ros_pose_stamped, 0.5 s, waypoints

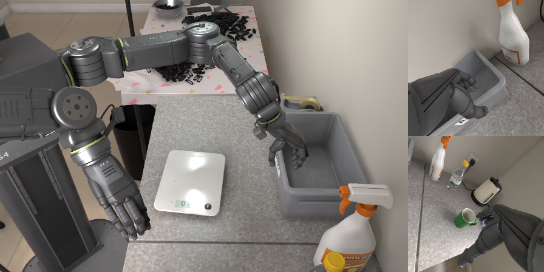R 471 51 230, 0 0 -100, 100 0 0, 81, tips 13 -10 103, 18 89 104, 3 90 105, -11 90 102, -24 88 86. L 555 424 139, 0 -12 -99, -71 -70 9, 42, tips 13 -12 105, 18 -67 105, 3 -66 105, -10 -67 102, -23 -69 92. Camera 834 -103 737, -54 51 -67, 69 72 -1
right_pose: {position: {x: 0.4712, y: 0.0512, z: 0.2296}, orientation: {x: -0.707, y: -0.707, z: 0.001, w: 0.000}}
right_gripper: {position: 0.0806}
right_thumb: {thumb_x: 0.0125, thumb_y: -0.0103, thumb_z: 0.1033}
right_index: {index_x: 0.0178, index_y: 0.0890, index_z: 0.1043}
right_middle: {middle_x: 0.0033, middle_y: 0.0896, middle_z: 0.1053}
right_ring: {ring_x: -0.0106, ring_y: 0.0899, ring_z: 0.1022}
right_little: {little_x: -0.0237, little_y: 0.0878, little_z: 0.0858}
left_pose: {position: {x: 0.5550, y: 0.4237, z: 0.1386}, orientation: {x: 0.921, y: -0.385, z: 0.023, w: 0.057}}
left_gripper: {position: 0.0418}
left_thumb: {thumb_x: 0.0126, thumb_y: -0.0122, thumb_z: 0.1046}
left_index: {index_x: 0.0177, index_y: -0.0667, index_z: 0.1052}
left_middle: {middle_x: 0.0034, middle_y: -0.0665, middle_z: 0.1048}
left_ring: {ring_x: -0.0105, ring_y: -0.0670, ring_z: 0.1022}
left_little: {little_x: -0.0231, little_y: -0.0688, little_z: 0.0916}

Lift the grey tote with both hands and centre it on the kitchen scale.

right_pose: {position: {x: 0.4715, y: 0.0512, z: 0.2298}, orientation: {x: -0.707, y: -0.707, z: 0.001, w: 0.000}}
left_pose: {position: {x: 0.5466, y: 0.4147, z: 0.0895}, orientation: {x: 0.921, y: -0.385, z: 0.023, w: 0.057}}
left_gripper: {position: 0.0423}
left_thumb: {thumb_x: 0.0122, thumb_y: -0.0115, thumb_z: 0.1041}
left_index: {index_x: 0.0176, index_y: -0.0669, index_z: 0.1052}
left_ring: {ring_x: -0.0105, ring_y: -0.0669, ring_z: 0.1022}
left_little: {little_x: -0.0235, little_y: -0.0685, little_z: 0.0916}
